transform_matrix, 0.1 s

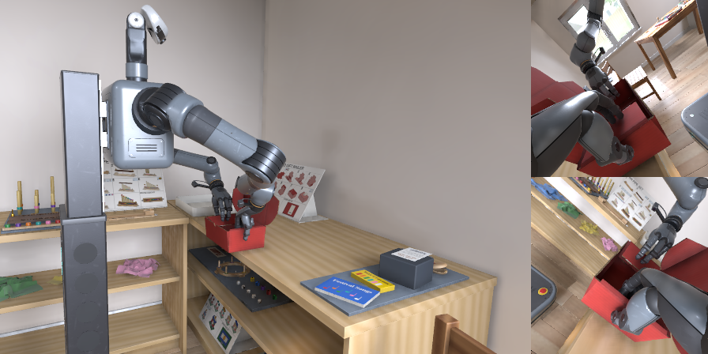R 426 -12 816, 1 0 -100, -3 100 0, 7, tips 17 35 122, 25 59 123, 6 59 123, -14 44 56. L 422 192 841, 1 -22 -98, -1 98 -22, 52, tips 17 -15 124, 27 -82 125, 6 -84 124, -13 -40 66. Base. Camera -182 -1169 1216, 51 85 -13, 86 -51 3
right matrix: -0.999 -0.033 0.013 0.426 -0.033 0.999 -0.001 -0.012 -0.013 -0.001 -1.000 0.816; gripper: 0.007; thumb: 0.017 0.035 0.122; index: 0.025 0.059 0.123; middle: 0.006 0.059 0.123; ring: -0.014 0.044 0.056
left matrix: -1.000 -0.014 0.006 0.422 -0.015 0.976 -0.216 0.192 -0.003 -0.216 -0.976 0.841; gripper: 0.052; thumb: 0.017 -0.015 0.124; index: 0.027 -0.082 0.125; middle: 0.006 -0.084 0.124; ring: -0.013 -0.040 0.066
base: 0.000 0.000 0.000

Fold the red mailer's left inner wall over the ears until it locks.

right matrix: -1.000 -0.024 -0.003 0.424 -0.024 1.000 -0.001 -0.015 0.003 0.000 -1.000 0.808; gripper: 0.000; thumb: 0.018 0.045 0.119; index: 0.025 0.057 0.123; middle: 0.006 0.057 0.122; ring: -0.013 0.043 0.056
left matrix: -1.000 -0.004 0.005 0.422 -0.005 0.990 -0.138 0.196 -0.004 -0.138 -0.990 0.829; gripper: 0.020; thumb: 0.018 -0.037 0.120; index: 0.026 -0.070 0.124; middle: 0.006 -0.071 0.122; ring: -0.013 -0.040 0.063
